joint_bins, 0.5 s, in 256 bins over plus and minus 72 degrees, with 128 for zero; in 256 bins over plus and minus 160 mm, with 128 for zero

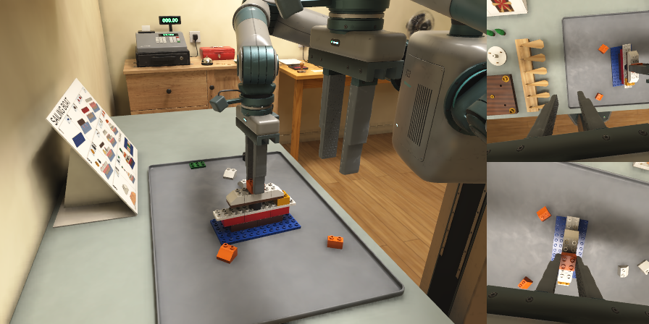R joints 109 2 -104 102 -73 74 73, 487 106 916, 0 1 -100, 37 -93 0, 31. L joints 132 69 -96 130 124 -105 87, 372 350 1093, 0 0 -100, 37 -93 0, 43. Torso joints 608. Camera 487 804 1295, 3 -91 -42, -100 -4 0

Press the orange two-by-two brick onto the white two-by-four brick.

129 128 129 128 129 129 128 85 128 128 128 128 128 128 128 85 128
